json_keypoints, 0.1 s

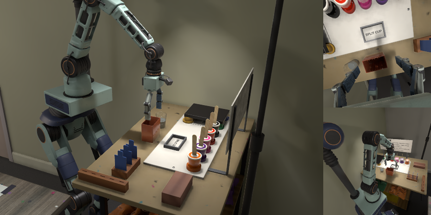R 444 100 143, 1 0 -100, 31 -95 1, 120. Base. Camera 1317 -922 775, -57 71 -41, 77 64 2
{"arm": {"points": [443.7, 100.8, 262.8, 422.7, 167.0, 142.4, 466.1, 33.6, 143.1]}, "base": [0.0, 0.0, 0.000]}

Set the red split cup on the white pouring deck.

{"arm": {"points": [425.9, 105.9, 248.2, 404.0, 172.3, 128.1, 447.5, 38.9, 128.3]}, "base": [-0.1, 0.0, 0.000]}
